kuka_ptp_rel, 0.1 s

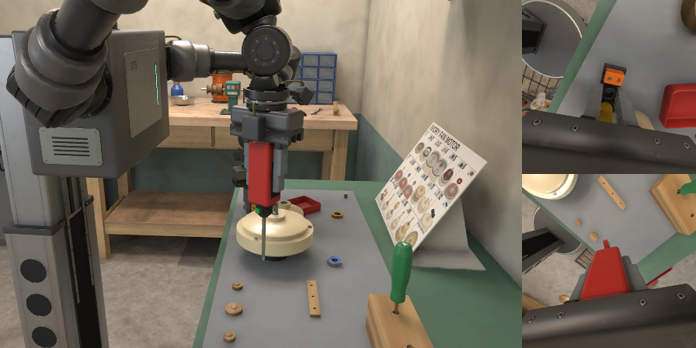R joints 133 38 -120 130 -68 25 -62, 416 -261 294, 0 0 -100, 87 -50 0, 42. L joints 91 29 -122 133 -65 -20 122, 350 217 43, -1 0 -100, 92 39 -1, 21. Torso joints 751. Base. Camera 463 -956 539, -7 95 -32, 100 8 2

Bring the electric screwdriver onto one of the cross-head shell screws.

R: PTP_REL {A1 -0.05, A2 0.04, A3 -0.06, A4 -0.12, A5 -0.02, A6 -0.02, A7 -0.17}
R: GRIP(29.6)
L: PTP_REL {A1 -0.31, A2 -0.14, A3 -0.02, A4 -0.34, A5 0.07, A6 -0.14, A7 -0.17}
L: GRIP(11.3)
